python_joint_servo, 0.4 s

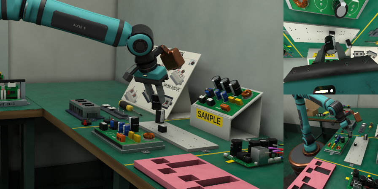R joints 42 1 103 21 57 -52, 606 -399 139, 44 0 -90, -3 100 -1, 33. Camera -610 -1416 442, 73 66 -18, 67 -74 4
arm.servo_j([0.731, 0.016, 1.806, 0.362, 0.998, -0.911])
arm.gripper.move(0.033)

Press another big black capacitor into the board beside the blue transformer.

arm.servo_j([0.718, -0.033, 1.905, 0.479, 1.212, -1.534])
arm.gripper.move(0.000)
